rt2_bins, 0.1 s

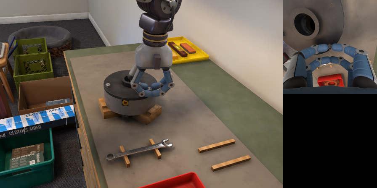R 853 134 106, -1 1 -100, 97 -23 -1, 7, tips 18 -11 131, 18 12 131, -18 6 130, -18 -6 129. Base. Camera 617 -377 483, 31 77 -56, 94 -35 4

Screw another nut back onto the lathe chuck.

0 128 128 128 127 129 119 255 128 125 130 128 133 132 128 132 131 128 124 131 128 128 128
